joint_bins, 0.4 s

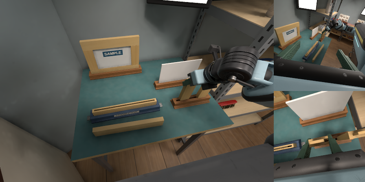R joints 70 65 -39 131 -126 87 53, 490 -319 154, 55 0 -84, 0 -100 0, 47. L joints 8 71 54 127 -38 66 -36, 347 302 393, 33 -91 -25, -94 -34 -1, 110. Torso joints 410. Base. Head -12 49. Camera 188 -16 512, 64 -13 -76, -21 -98 0

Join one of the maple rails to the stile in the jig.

145 127 131 128 143 141 127 87 128 128 128 128 128 128 128 255 129 128 128 128 128 128
